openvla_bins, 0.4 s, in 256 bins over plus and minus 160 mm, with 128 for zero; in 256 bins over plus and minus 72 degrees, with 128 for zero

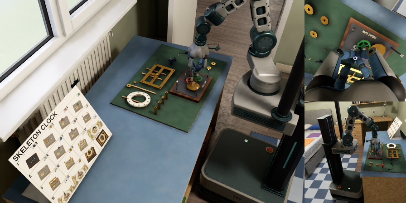R 236 -184 1673, -4 70 71, -72 47 -50, 7, tips 0 -13 156, 13 0 156, 0 14 157, -14 0 157. Base. Camera 1139, 0 -72 -70

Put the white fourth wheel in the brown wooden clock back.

129 141 140 128 128 128 0 128 128 128 127 128 127 128 128 128 128 128 128 128 128 128
